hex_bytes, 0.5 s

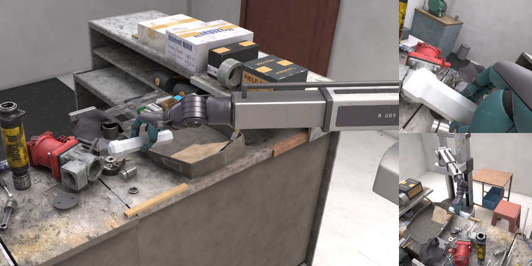R -150 699 1149, -39 92 3, -60 -28 75, 33, tips 16 25 121, 23 74 123, 6 73 123, -8 29 64, -17 31 57. Camera 850, 2 50 87, 100 -4 0

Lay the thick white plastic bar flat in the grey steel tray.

2BCA9C7317D37BA8B9CD6800800800800800800800800800800800800800800800
